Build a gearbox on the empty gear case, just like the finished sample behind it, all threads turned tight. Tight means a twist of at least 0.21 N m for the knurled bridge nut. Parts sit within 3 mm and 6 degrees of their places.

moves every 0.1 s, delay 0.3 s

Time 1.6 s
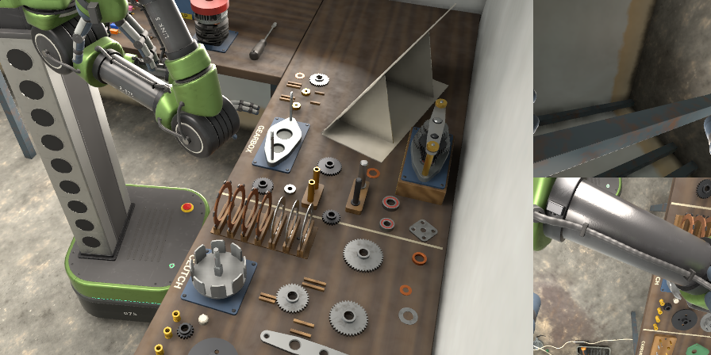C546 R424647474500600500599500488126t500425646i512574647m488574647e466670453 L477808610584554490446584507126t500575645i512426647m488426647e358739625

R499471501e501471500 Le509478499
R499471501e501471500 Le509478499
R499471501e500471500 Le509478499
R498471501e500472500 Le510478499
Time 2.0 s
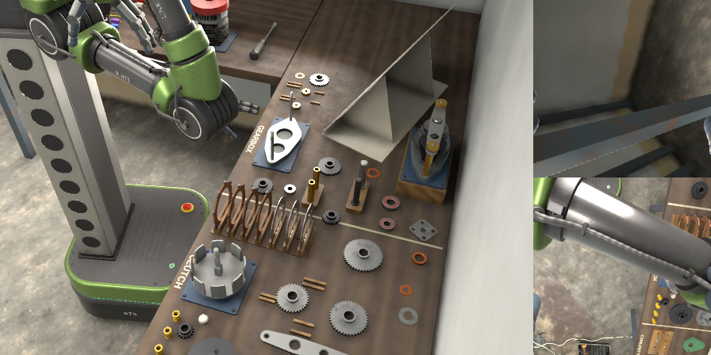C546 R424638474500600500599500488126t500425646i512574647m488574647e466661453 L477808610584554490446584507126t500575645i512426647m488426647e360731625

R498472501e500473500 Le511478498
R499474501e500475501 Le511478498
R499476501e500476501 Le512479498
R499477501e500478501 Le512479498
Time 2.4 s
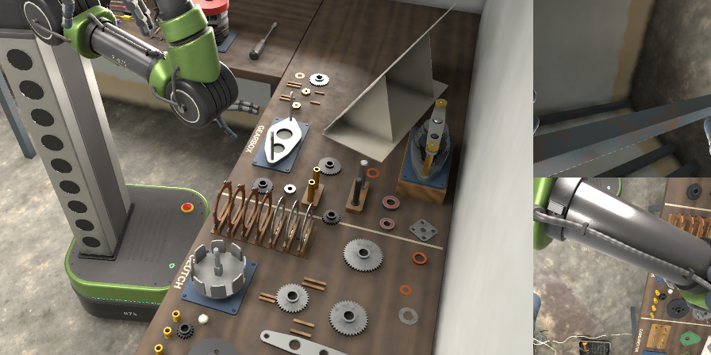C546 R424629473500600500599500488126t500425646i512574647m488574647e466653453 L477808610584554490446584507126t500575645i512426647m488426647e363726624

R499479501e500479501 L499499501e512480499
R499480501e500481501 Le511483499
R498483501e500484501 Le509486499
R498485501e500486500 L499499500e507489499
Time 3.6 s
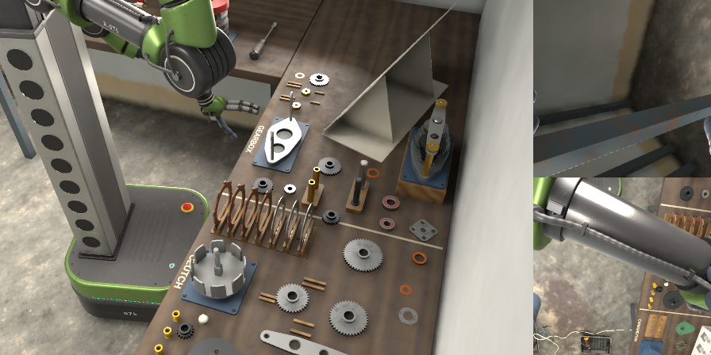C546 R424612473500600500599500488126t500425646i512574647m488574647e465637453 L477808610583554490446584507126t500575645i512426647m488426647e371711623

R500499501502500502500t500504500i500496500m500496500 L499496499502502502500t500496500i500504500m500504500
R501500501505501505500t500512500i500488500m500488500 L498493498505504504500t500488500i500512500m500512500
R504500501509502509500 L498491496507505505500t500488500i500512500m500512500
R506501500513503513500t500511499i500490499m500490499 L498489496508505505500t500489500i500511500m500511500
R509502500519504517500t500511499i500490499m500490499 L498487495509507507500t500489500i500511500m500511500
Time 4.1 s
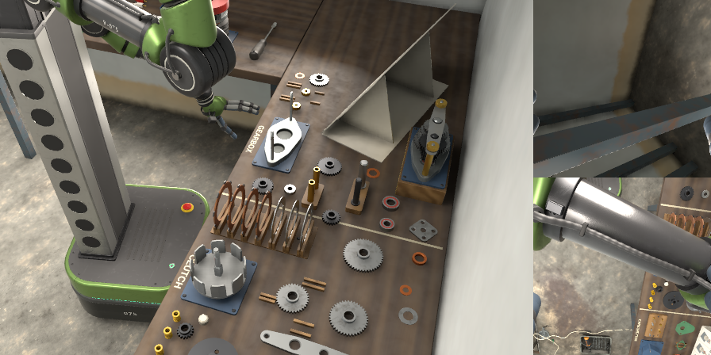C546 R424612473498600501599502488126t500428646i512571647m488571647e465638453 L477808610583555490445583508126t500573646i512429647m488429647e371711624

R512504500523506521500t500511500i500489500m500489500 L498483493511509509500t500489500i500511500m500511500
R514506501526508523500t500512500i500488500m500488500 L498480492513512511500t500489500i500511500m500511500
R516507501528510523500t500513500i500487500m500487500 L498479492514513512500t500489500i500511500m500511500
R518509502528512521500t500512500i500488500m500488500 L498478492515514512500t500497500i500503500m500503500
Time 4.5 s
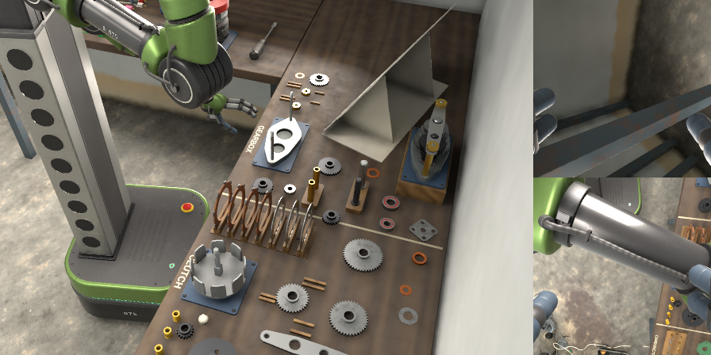C546 R426613474483597518597520486096t500443645i512556646m488556646e462649453 L476804608578562490441578520096t500557646i512444647m488444647e371711627

R519511503528514520500t500512500i500488500m500488500 L498478491514515511500t500482498i500514499m500514499
R519513504528516519500t500511499 L498477490514516511500t500496500i500504500m500504500
R520515504529517518500t500502500i500498500m500498500 L498477489513517511500t500483498i500513499m500513499
R522516505529519517500t500509499i500492499m500492499 L498477489512518510500t500505500i500498500m500498500
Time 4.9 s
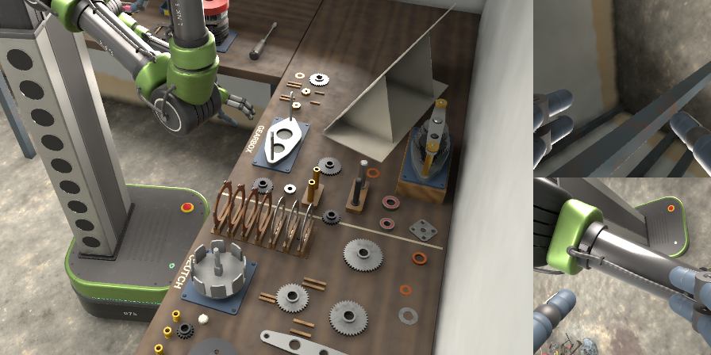C546 R431615475464578551586549486067t500458645i512542647m488542647e454667454 L475797605567574490436564542076t500547646i512454647m488454647e374712630

R523517505528520516500t500499500i500499500m500499500 L497477488512518510500t500505500
R524518505527521516500 L498476488511519509500
R524520506527522515500 L498475487511519509500i500497500m500497500
R525521506527523515500 L498475487510520508500
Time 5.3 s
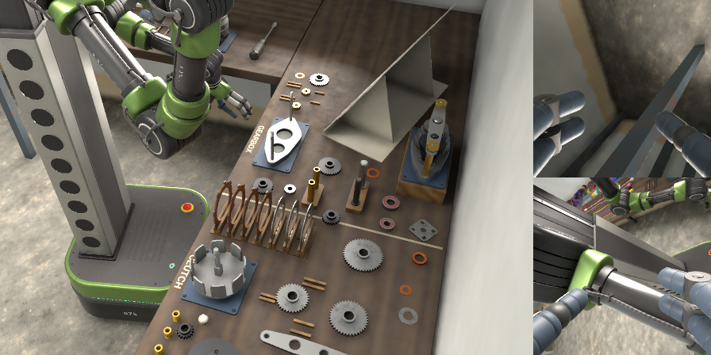C546 R438619476463552577573568490053t500465645i512536646m488536646e445680457 L474791602556582489439550561054t500535645i512464646m488464646e378713631

R526522506527524514500 L499474486510520508500
R527522506526524514500 L499474486509521507500
R528522506526524514500 L500473486509521507500
R529523506526524514500 L501472486508522506500
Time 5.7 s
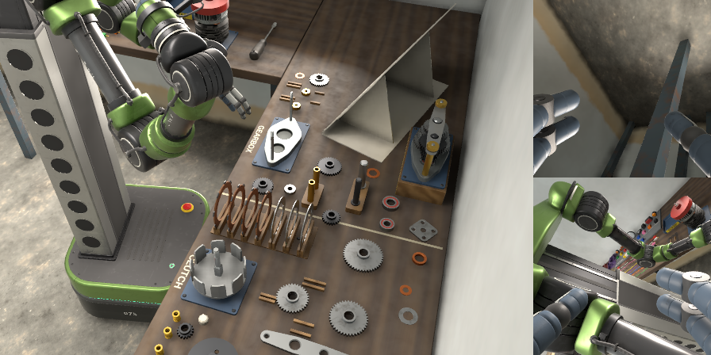C546 R447625478478518596558582498054t500464645i512535647m488535647e432695465 L474783597545589489450535579067t500542645i512459647m488459647e383714631

R529523506526524514500 L502471486508522506500
R529524506525525514500 L504470487507522505500
R530523506525525515500 L505469488507522505500
R531524505524525516500 L508467489506523504500
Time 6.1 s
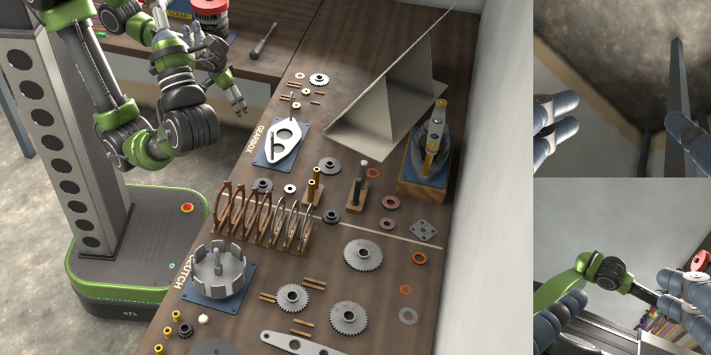C546 R459633480509481598544589513054t500464645i512535647m488535647e414710483 L473773592534593489472521594067t500543645i512458647m488458647e389715630

R531524505523525517500 L511465491506523505500
R531525504522525518500 L517463493506523505500
R531526503521526519500 L522460497505522505500
R531527502520526521500 L530457504505521506500
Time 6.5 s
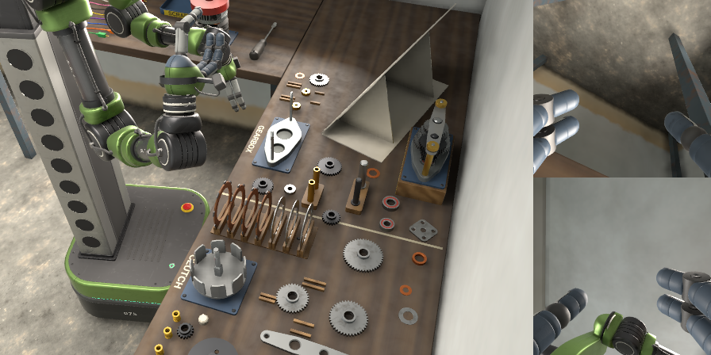C546 R469639481537461584535590527054t500464645i512535647m488535647e403716496 L475764588526596489494513599067t500543645i512458647m488458647e392716628

R531528502518525523500 L537456511505520507500
R530529501516524525500 L544457519505517508500
R529530500514524526500 L548460526505514508500
R528531499512523528500 L551464531505510507500
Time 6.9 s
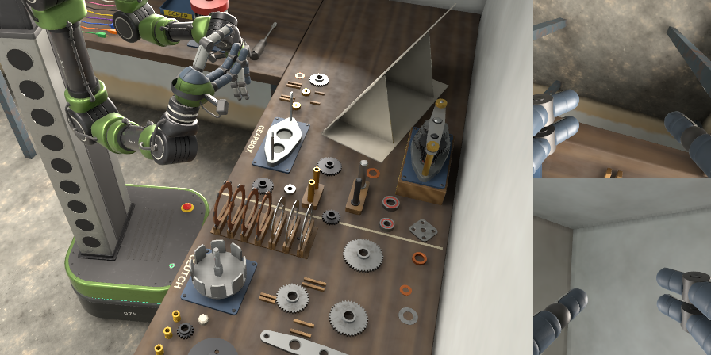C546 R482649481571454553524587542054t500464645i512535647m488535647e385717515 L483749587516598489522507597067t500543645i512458647m488458647e403717620

R527533499510522530500 L552468535505508506500
R525534499508521532500 L552472538504507504500
R523534498506519532500 L550475539504507503500
R518529498504515529500 L544480535503506502500
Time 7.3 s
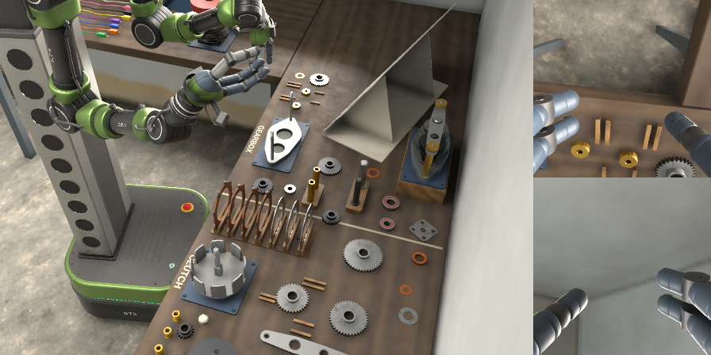C546 R492658480591470528513585551054t500464645i512535647m488535647e376715520 L498737594506600492535505593067t500543645i512458647m488458647e416716614

R514525499502511525500 L536484529503505501500
R511521500502508522500 L531488525502505500500
R511521501501507523500 L531488525502505500500
R513525501501507528500 L537488530502505500500
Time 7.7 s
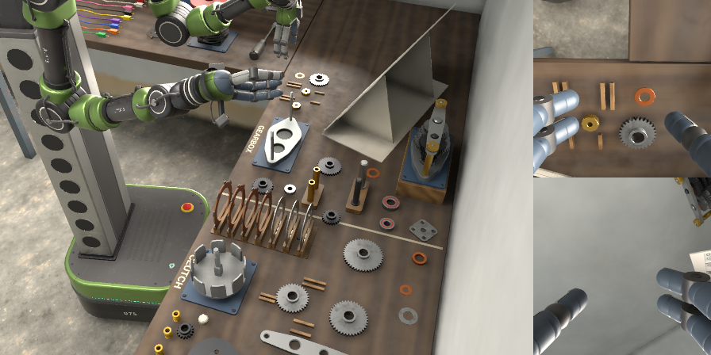C546 R501671478600506503493582557054t500464645i512535647m488535647e371715518 L516728607501600497543503590067t500543645i512458647m488458647e436712612

R515530502501508533500 L541487533501505500500
R516533502501506537500 L540488532501504499500
R514533502501505538500 L534490528501504499500
R512532502501503539500 L525492521501503499500
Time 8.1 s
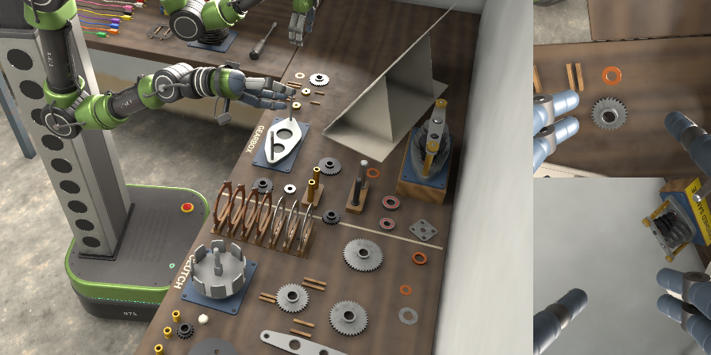C546 R506680478594535494476576560054t500464645i512535647m488535647e379716513 L528724616500600499549501587067t500543645i512458647m488458647e446707613

R509530501502502539500 L516494515
R507526500503500539500 L508496508
R505523499503499539500
R504520500504498538500
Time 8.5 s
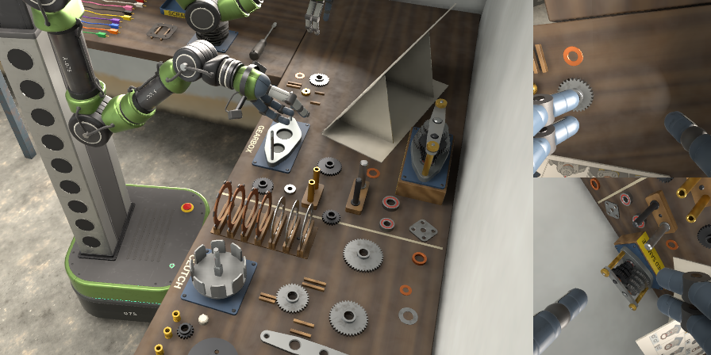C546 R510691478574567490452561563054t500464645i512535647m488535647e394717509 L539721625500600499552501585067t500543645i512458647m488458647e453704616

R501516500504498536500
R499512501504498531500
R498509502503498526500
R497506502503498519500
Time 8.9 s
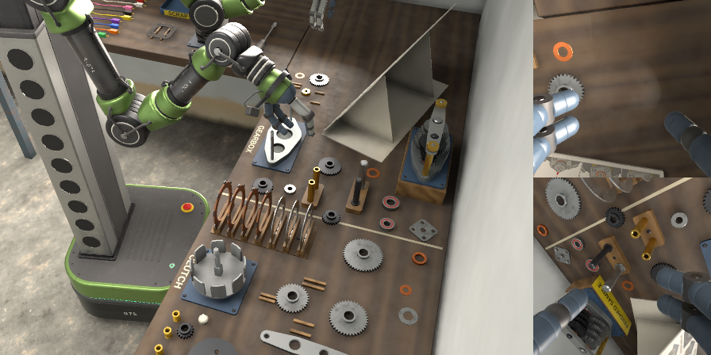C546 R512700478537593494431532565054t500464645i512535647m488535647e417714505 L541721627500600500553500585067t500543645i512458647m488458647e455703616

R497503502502498513500
hold
hold
hold
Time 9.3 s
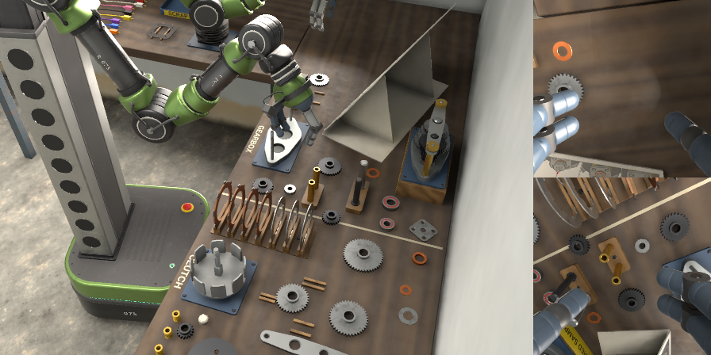C546 R511705479504600499423504563054t500464645i512535647m488535647e433707502 L541721627500600500553500585067t500543645i512458647m488458647e454703616

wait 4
L498498500
hold
hold
hold
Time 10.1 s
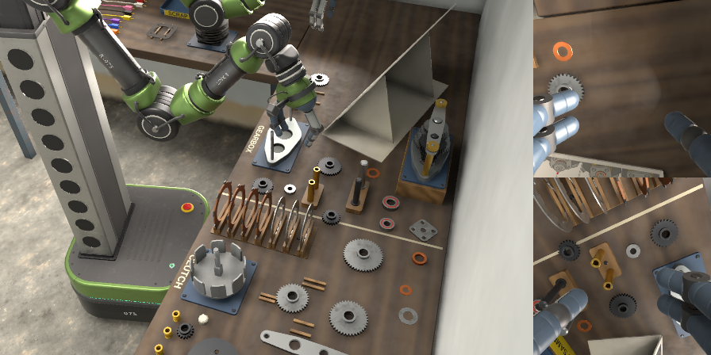C546 R511705479500600500422500563054t500464645i512535647m488535647e434707502 L541721627500600500553500585067t500543645i512458647m488458647e454703616

hold
B506497501
B516490504
B526485506
R503503496 B527484506
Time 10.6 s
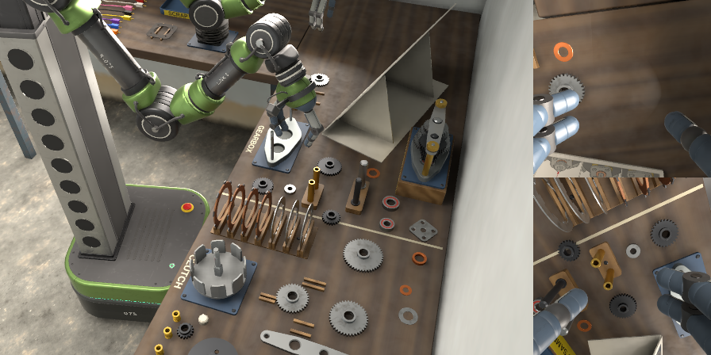C546 R511705479500600500422500563054t500464645i512535647m488535647e434707502 L541720627500600500553500585067t500543645i512458647m488458647e454703616

B519489504
L498499500
hold
hold
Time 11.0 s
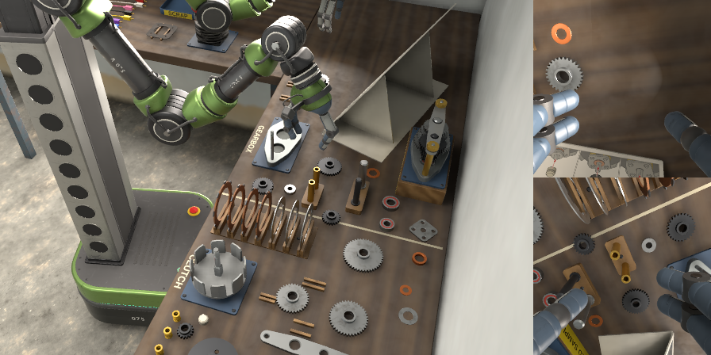C546 R521705475500600500421500562054t500464645i512535647m488535647e443707496 L549720623500600500551500586067t500543645i512458647m488458647e462703611

hold
hold
hold
hold
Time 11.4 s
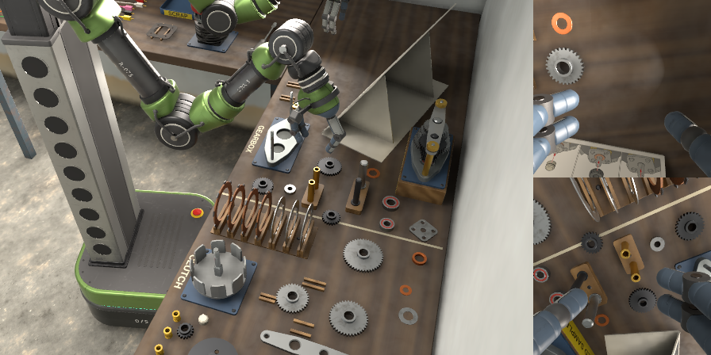C546 R521704474501600500421501561054t500464645i512535647m488535647e444707495 L549720623501600499551500586067t500543645i512458647m488458647e463703610

hold
hold
hold
hold
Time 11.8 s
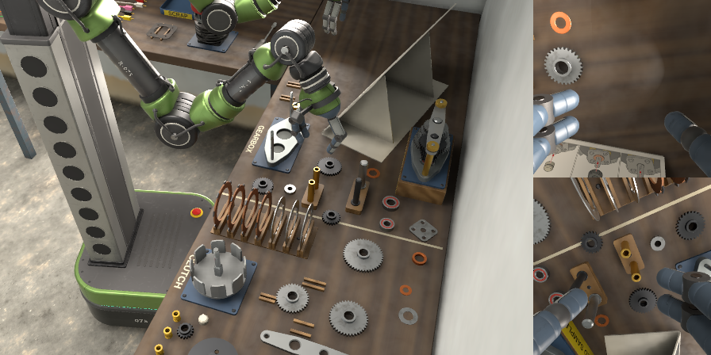C546 R523705473500600500421500561054t500464645i512535647m488535647e445707495 L551721621500600500551500586067t500543645i512458647m488458647e464703610

hold
hold
R504499500
R510498500500499500500
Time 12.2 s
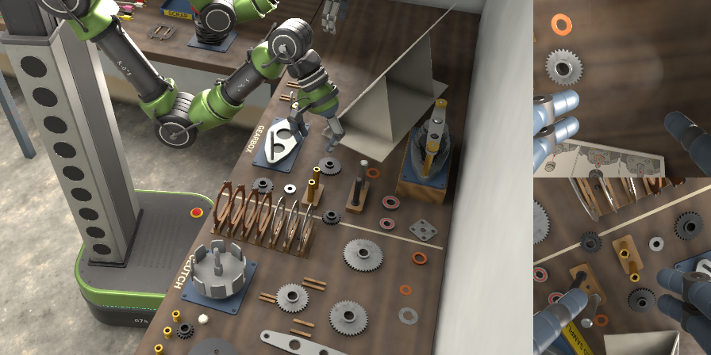C546 R522705474500600500421500561054t500464645i512535647m488535647e445707495 L550720622500600500551500586067t500543645i512458647m488458647e463703610

R521502500500498500500
R532509499
R543518499500497500500
R551525498500497500500
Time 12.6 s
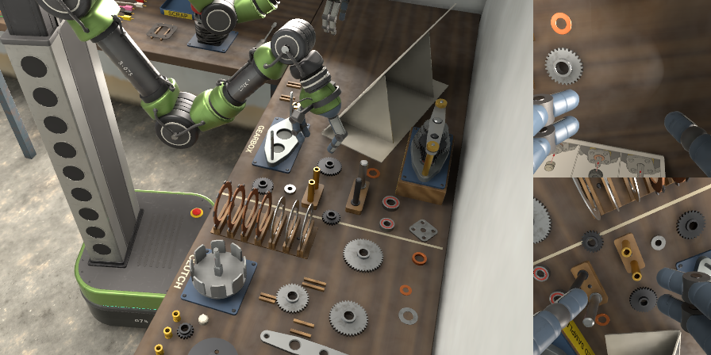C546 R524705474500600500421500561054t500464645i512535647m488535647e447706495 L550720622500600500551500586067t500543645i512458647m488458647e463703610

R555531498501496500500
R557535498
R556538499500497500500
R555541499500497499500
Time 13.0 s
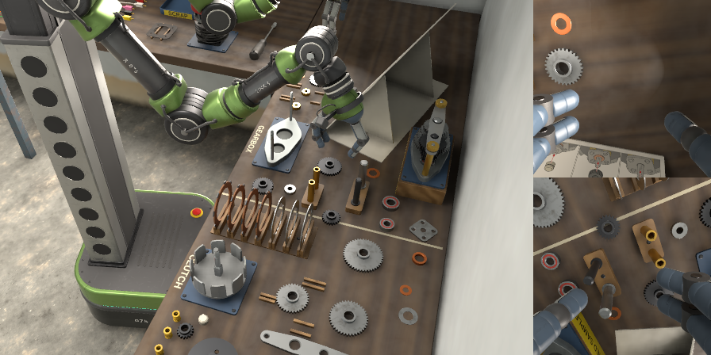C546 R539711473499600500419499558054t500464645i512535647m488535647e455701494 L550720622500600500551500586067t500543645i512458647m488458647e463703610

R551544499500497499500
R546546499500497499500
R536545500
R526541500500498499500
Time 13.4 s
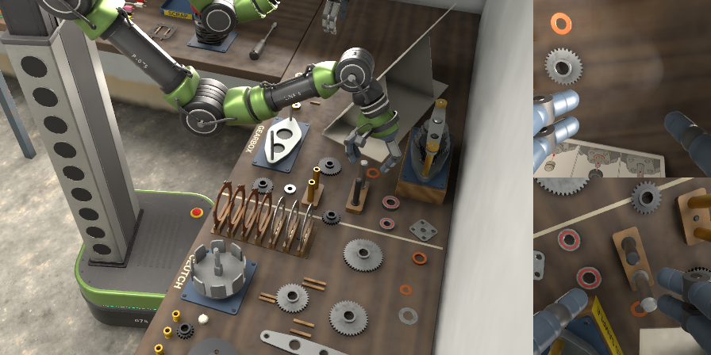C546 R556722472498600500417498556054t500464645i512535647m488535647e462695494 L550720622500600500551500586067t500543645i512458647m488458647e463703610

R514533500
R507524500
R502513500
hold
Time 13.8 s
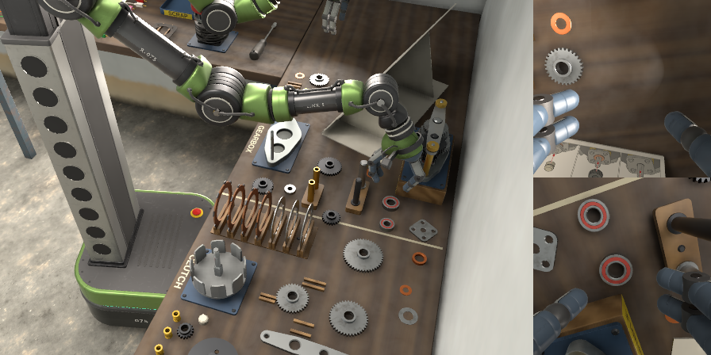C546 R571739472497600501415497553054t500464645i512535647m488535647e472686493 L550720622500600500551500586067t500543645i512458647m488458647e463703610

R499501500
hold
hold
hold
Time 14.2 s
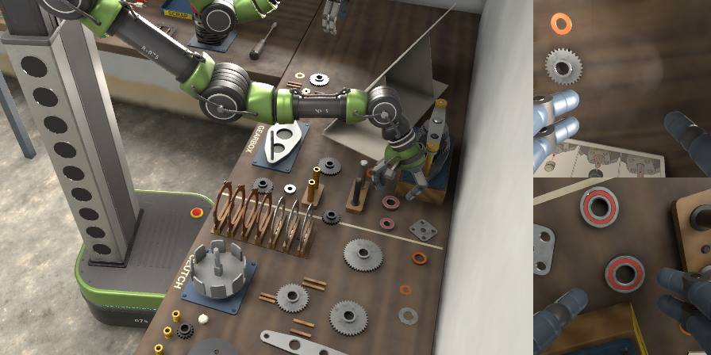C546 R572744472498600501415498553054t500464645i512535647m488535647e472685493 L550720622500600500551500586067t500543645i512458647m488458647e463703610

hold
hold
R498498500
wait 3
R499504501
R499511501
R498520502
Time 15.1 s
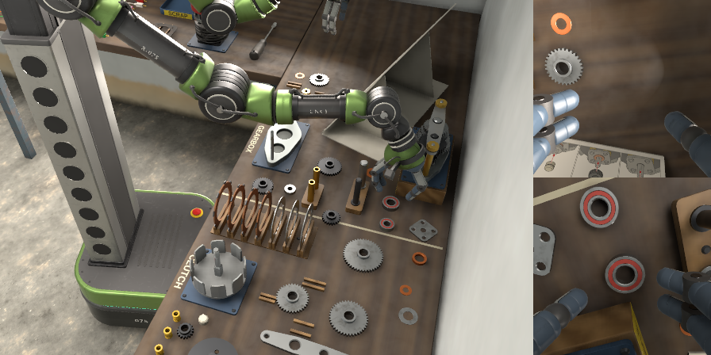C546 R572744471498600501415498553054t500464645i512535647m488535647e472686493 L550720622500600500551500586067t500543645i512458647m488458647e463703610

R497527502
R497526502
R498521501
R498512501
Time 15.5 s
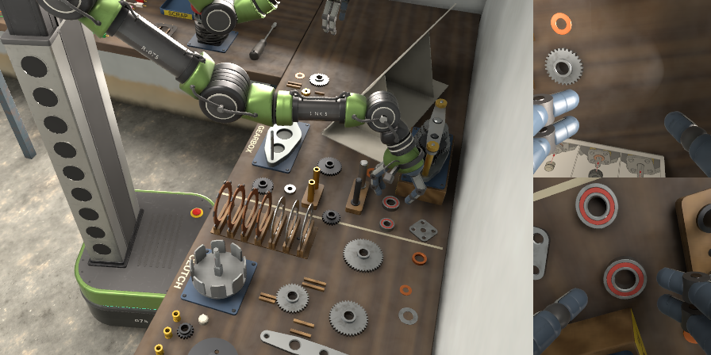C546 R572750472498600501415498553054t500464645i512535647m488535647e472685493 L550720622500600500551500586067t500543645i512458647m488458647e463703610

hold
R498501500
Rt500500501
hold
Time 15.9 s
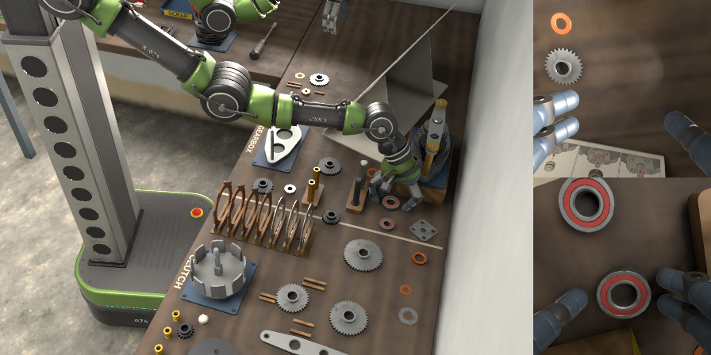C546 R572755472498600501415498553054t500464645i512535647m488535647e473685493 L550720622500600500551500586067t500543645i512458647m488458647e463703610

R498501500501500500500
R498501500
hold
hold
Rt500505500i500495500m500495500
